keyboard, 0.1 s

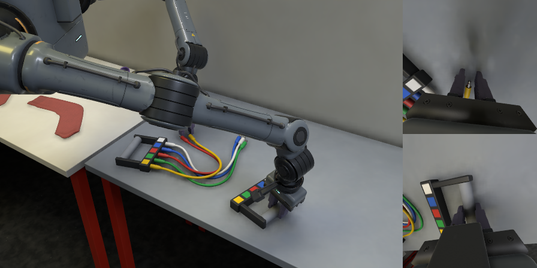R 175 766 786, -6 95 29, 61 27 -74, 27. L -82 775 1188, -3 100 6, 89 0 46, 25. Base. Camera 1589, -2 55 83, 100 4 0

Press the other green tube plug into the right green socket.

R> x27 L> d3 s4
